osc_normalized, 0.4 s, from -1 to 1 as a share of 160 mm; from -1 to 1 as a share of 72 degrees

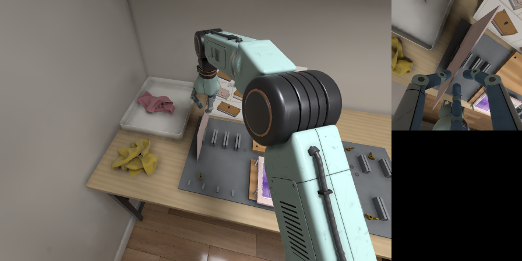R 559 309 227, 0 0 -100, -1 -100 0, 26, tips 0 -21 146, 19 11 146, -17 10 146. Base. Camera 44 227 738, 60 14 -79, 23 -97 0

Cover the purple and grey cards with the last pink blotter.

[-0.008, 0.000, -0.129, 0.000, 0.000, 0.000, 0.81, 0.000, 0.043, 0.000, -0.026, -0.017, 0.000, 0.034, -0.016, 0.004, 0.000, 0.000, 0.000]
